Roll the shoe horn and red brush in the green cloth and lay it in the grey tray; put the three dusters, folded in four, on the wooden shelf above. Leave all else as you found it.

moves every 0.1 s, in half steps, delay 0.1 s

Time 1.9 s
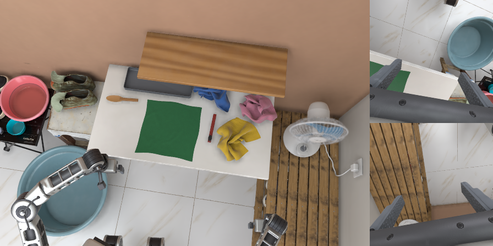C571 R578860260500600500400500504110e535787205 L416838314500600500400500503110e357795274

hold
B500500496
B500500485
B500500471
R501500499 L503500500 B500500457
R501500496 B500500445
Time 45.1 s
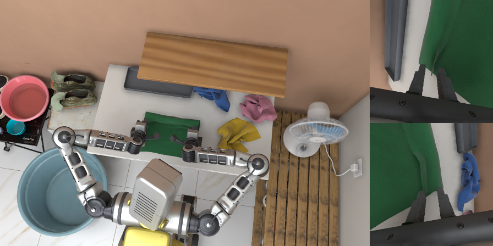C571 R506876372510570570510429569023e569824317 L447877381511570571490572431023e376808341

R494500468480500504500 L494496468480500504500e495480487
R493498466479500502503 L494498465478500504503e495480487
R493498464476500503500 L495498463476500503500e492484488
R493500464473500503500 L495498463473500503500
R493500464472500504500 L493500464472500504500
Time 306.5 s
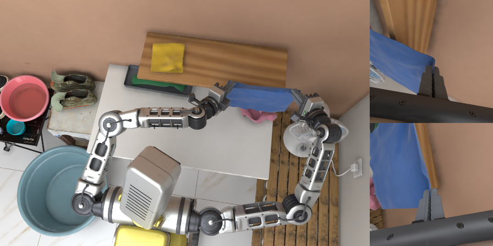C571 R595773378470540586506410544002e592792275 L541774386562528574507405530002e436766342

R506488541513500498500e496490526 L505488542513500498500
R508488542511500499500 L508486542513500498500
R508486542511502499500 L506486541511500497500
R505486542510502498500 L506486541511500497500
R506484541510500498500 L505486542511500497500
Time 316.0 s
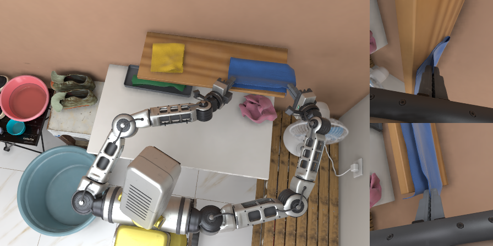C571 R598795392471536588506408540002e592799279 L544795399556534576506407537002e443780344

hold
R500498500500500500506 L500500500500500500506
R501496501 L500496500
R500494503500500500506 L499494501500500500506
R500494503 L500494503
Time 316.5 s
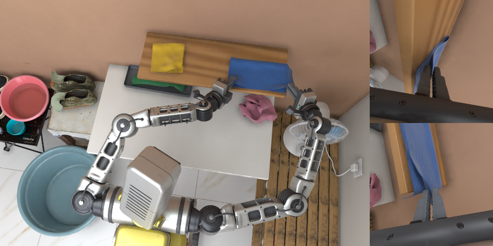C571 R599794392471537588506408540012e592799279 L544795399556534576506407537013e443780344

R500494503500500500506 L500494503500500500506
R500494503 L501494501
L501496501
hold
hold
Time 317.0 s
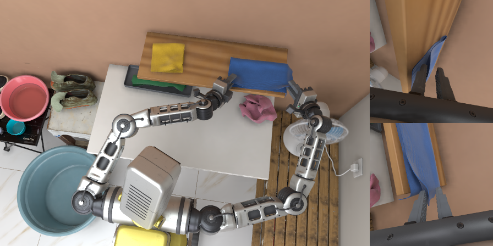C571 R599793392471537588506409540018e591799281 L544793400556534576506407537019e443779344

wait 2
R501498499
R501498496 L499500499
R503498494 L496500496
R502500491 L494498495
R504500490 L492498490
R504498487 L491498486
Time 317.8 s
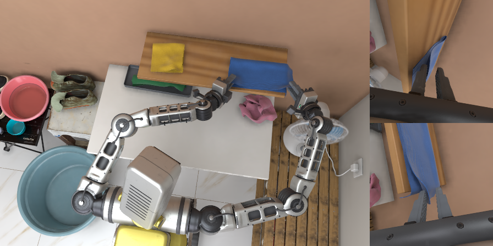C571 R599793391471537588506409540018e592799280 L544793399556534576506407537019e442779344

R505498486 L486498482
R505498483 L483498480
R505500483 L483500477e479486505
R505500483 L482498475e478484504
R506500481 L480496471
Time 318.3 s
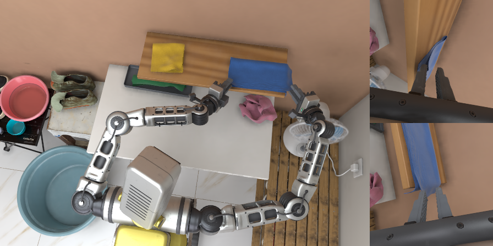C571 R600793387471537588506408540018e592799276 L540793394556534576506407537019e437777346

R506500481500500500503 L476496467
R506502478 L471496463
R507502477500500500506 L467500462497500497500
R507504477 L461508462493500496500
R506504481500500500503 L453518463486500495505
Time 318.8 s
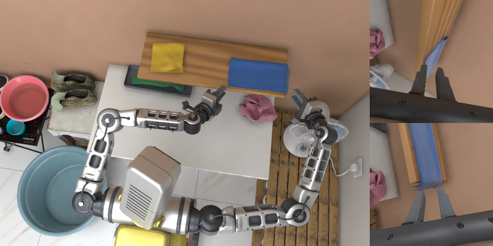C571 R602793381471536589506408540024e593798269 L532792384556534575505408538019e428774348

R505504488 L447526463478498491500
R503504494 L444534463474496490504e447510514
R500506497 L442540463470496489500e443514513
R499506499501502499505 L443542464470496486503
R497506500500504497500 L445542469470494486500
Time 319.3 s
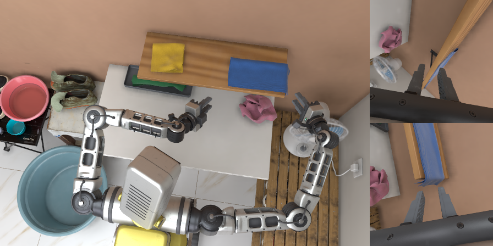C571 R603794379471536589506408540027e593798267 L519799375558543569497417555026e416776351

R497508500501506496500 L448542471471494484500
R496508502503508497500 L452538473474492484500
R494508500503508497505 L455538475475492486504
R494506500504508496500 L459538476477492484500
R493508502505510494500 L461538478475492483500
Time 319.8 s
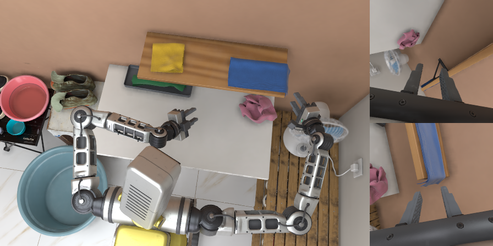C571 R602796379477536591506408538037e593798264 L505810367561551561482435573034e402786353

R490510502505512494500 L461538478475490483500
R490510502505514494505 L461538481475490480504
R489510501505514494500 L462540482473490479500
R486510501508514494500 L464542483473488479500e455546487
R485510502510514492500 L465542482473488479500e450546484
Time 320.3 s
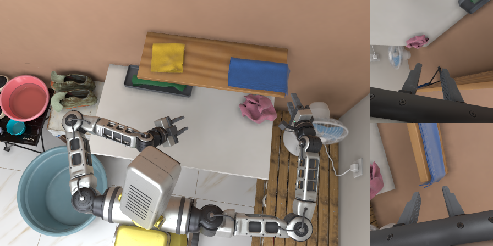C571 R600798379490532594505406533042e593798258 L494820361565553554465458584038e390798352

R485512502510514492504 L468542485475488477500e451550480
R483512504508514494500 L471540487475488477500
R483508504510512495500 L477534490478490480503
R485508502508510497500 L483528492482492484500
R489506501506508497500 L487522496487494488500
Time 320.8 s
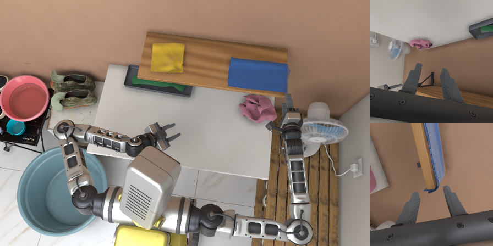C571 R595801380504523597502403523046e593797255 L486832357571551549449489585041e376813346

R493502502504506498500 L491514498491496492500
R496500502 L496508499496498496500
L499502499
hold
hold
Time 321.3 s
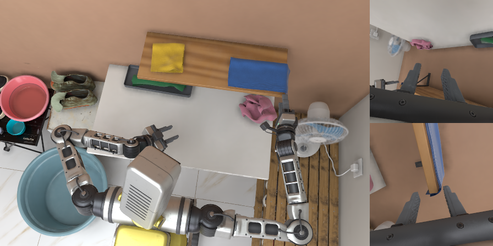C571 R593802380508521598502402521046e593797255 L484835356572550548447497584041e374815344

hold
R500500503501500499503
R502500507501500499505
R502500515
R501498523
R501498531
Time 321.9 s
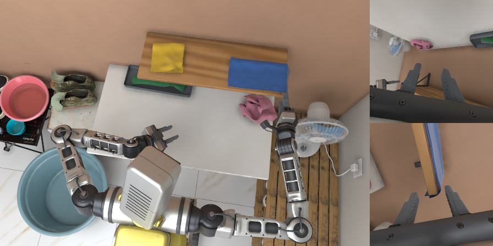C571 R593802383508520598501402520051e593798256 L484834356572550548447497584041e374815344

R505500539
R505500548
R505500554
R505500554e498504552
R506500546e495502547
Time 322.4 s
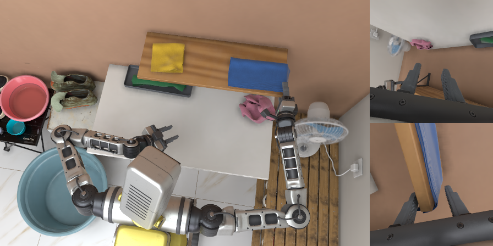C571 R594802395508520598501402520051e593801268 L484834356572550548447497584041e374815344

R511498532
R516502518
R524498509
R526496504500500500496
R523492499
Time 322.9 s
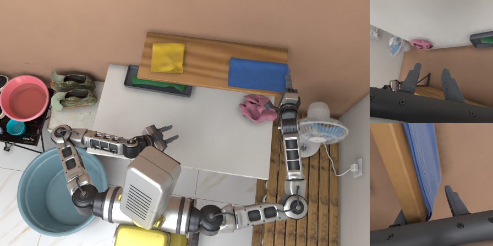C571 R599802401508520598501402520050e592801276 L484834356572550548447497584041e374815344

R517488496500500500496
R511486497
R506486497500500500496
R501488499
R500490497500502500496
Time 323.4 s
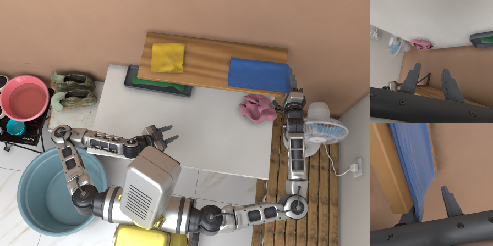C571 R602798400508520598501402520039e592801276 L484834356572550548447497584041e374815344

R500492497
R501494499500500500496
R500498500
R499500501500500500496
hold
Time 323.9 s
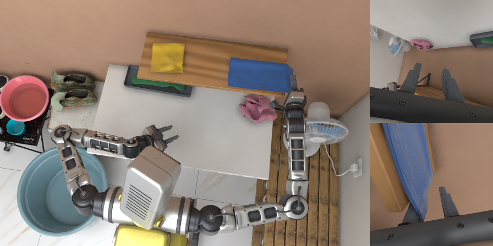C571 R602797400508520598501402520027e592800276 L484834356572550548447497584041e374815344

R500500500500500500496
hold
hold
hold
R500502500500500500496
R500504500
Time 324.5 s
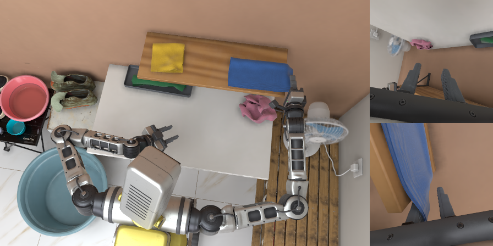C571 R602797400508520598501402520019e592800276 L484834356572550548447497584041e374815344

R499506499500500500496
R500506497
R501506499500500500496
R500504500
R500502500500500500497
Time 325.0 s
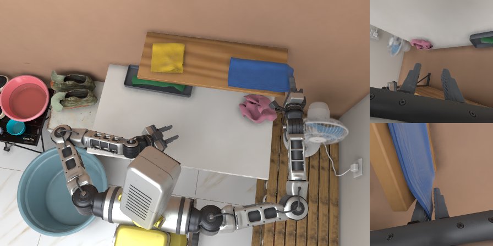C571 R602798400508520598501402520011e592801276 L484834356572550548447497584041e374815344

hold
R500500500500500500497
hold
R497496500
R496490502500498497500
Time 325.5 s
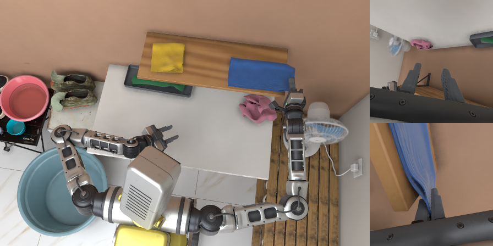C571 R602799400508520598501402520003e592801275 L484834356572550548447497584041e374815344

R493480502500498494500
R490472502500498492506
R485462502501498490500
R480456504502498486500
R475452504503498481500
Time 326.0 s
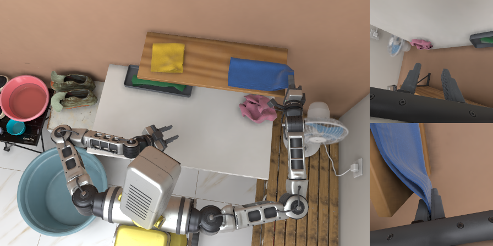C571 R599790401508519598493402520003e592799277 L484834356572550548447497584041e374815344

R471448506503496479500
R466448504503496479500
R463450505503498479500
R462452506502498477500
R458450508502498477500
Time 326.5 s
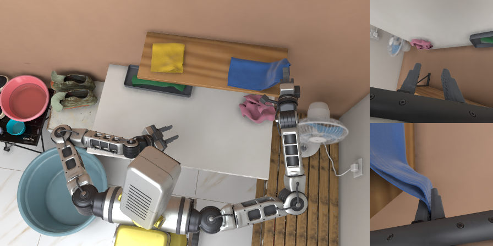C571 R591778402509515598475405517003e591797280 L484834356572550548447497584041e374815344

R459452506502498477500
R459452506503498479500
R461452508503498479500e491480524
R461454508502500480500e491478522
R459454506502500480500
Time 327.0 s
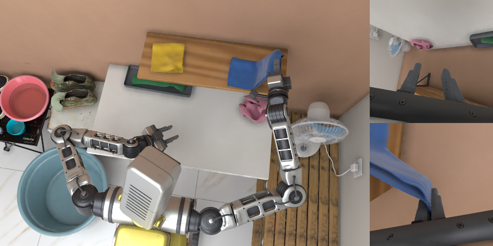C571 R580765404510511599455412514003e589794287 L484834356572550548447497584041e374815344

R458454508502500480500
R458454508502498480500
R458454508501500482500
R458456508501500482500
R457456509502500483500
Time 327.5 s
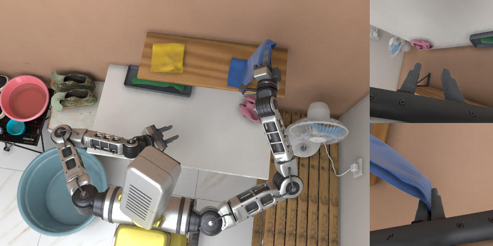C571 R567751406511508599439422513003e585787296 L484834356572550548447497584041e374815344

R455458508501498484500
R455458508499498486500
R455458508501500487500
R455460508501500487500
R455464508501500487500
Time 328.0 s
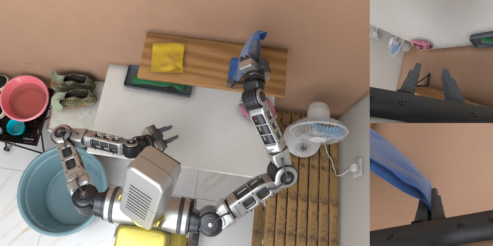C571 R556741408512506599430430512003e580781302 L484834356572550548447497584041e374815344

R459468506501500490500
R465472506501500493500
R475480504500500494500
R483486504
R490492502
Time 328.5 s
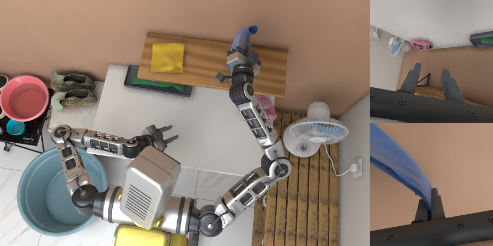C571 R547734409512505599425436512003e574775308 L484834356572550548447497584041e374815344

hold
hold
R500500500
hold
hold
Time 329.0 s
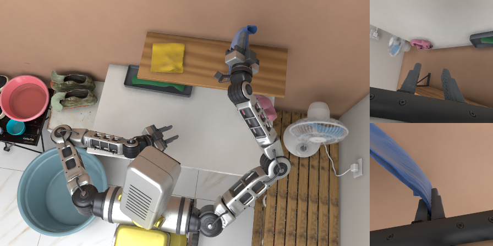C571 R546733409512505599425435512003e573774309 L484834356572550548447497584041e374815344

hold
hold
hold
hold
hold
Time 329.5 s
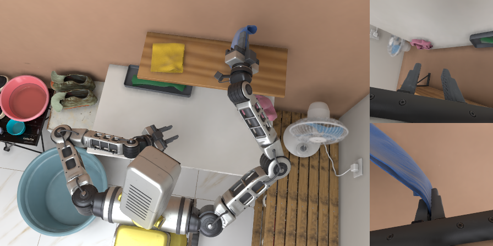C571 R546733410512505599425435512003e573775309 L484834356572550548447497584041e374815344

hold
hold
hold
hold
hold
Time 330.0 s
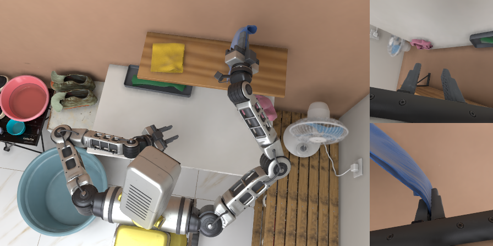C571 R546733410512505599425435512003e573775309 L484834356572550548447497584041e374815344

hold
hold
hold
hold
R497500500
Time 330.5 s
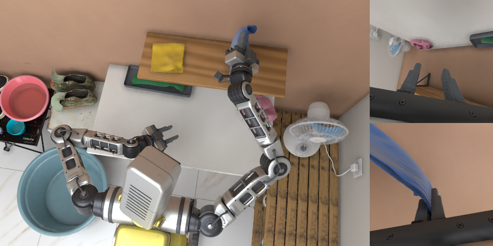C571 R546733410512505599425435512003e573775309 L484834356572550548447497584041e374815344

R494502503
R489506503
R483510506
R476512508
R471514508
